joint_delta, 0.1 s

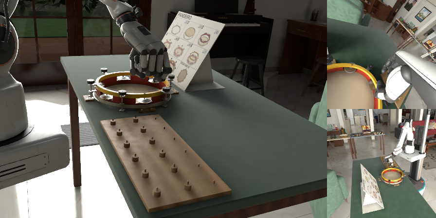R joints -29 26 105 -61 77 104, 577 136 98, -1 1 -100, 28 -96 -1, 17, tips 24 40 155, 24 94 156, 8 62 105, -14 57 94, -30 55 85. Torso joints 489. Base. Camera -70 -664 426, 62 69 -38, 76 -65 6

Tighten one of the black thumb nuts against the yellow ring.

R523449578461320439499t500500500i500500500m500500500r500500500l500500500
